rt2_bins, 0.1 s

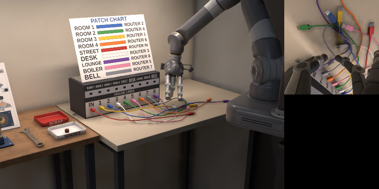R 580 -84 68, 8 13 -99, -69 73 4, 22, tips 0 -25 176, 30 124 157, 0 21 178, -30 125 157. Base. Camera -402 1374 604, 59 -75 -29, -78 -62 0

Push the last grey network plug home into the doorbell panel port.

0 128 129 123 128 128 134 226 128 128 127 128 126 129 128 126 127 128 127 128 128 128 128
